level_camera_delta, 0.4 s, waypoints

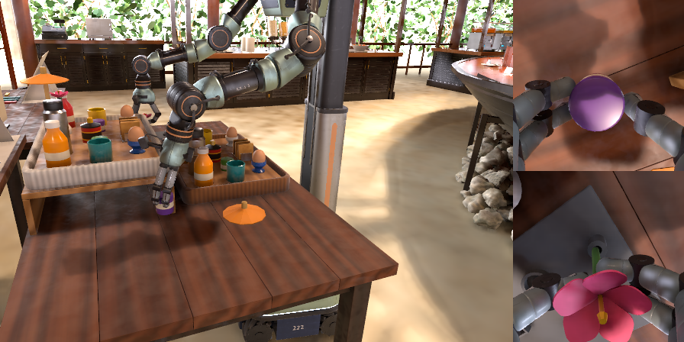R -440 409 1518, 0 100 0, -99 0 14, 3, tips 0 -13 129, 12 7 130, -12 7 130. L -207 394 820, -26 97 1, 4 1 100, 36, tips 0 27 145, 12 -26 147, -12 -26 147. Base. Camera 1259, 1 37 93, 100 -3 0

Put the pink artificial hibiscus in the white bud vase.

R490397510500520500497t500502499i500499500m500499499 L501401528501553500485t500492498i500506499m500506499 B500500500
